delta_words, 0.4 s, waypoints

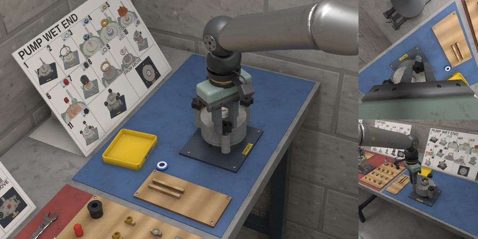R 45 734 887, 0 100 -1, -85 0 -52, 28. Camera 1714, -5 62 78, 100 8 0

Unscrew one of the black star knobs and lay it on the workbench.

R away 1 tipaway 0 close 28
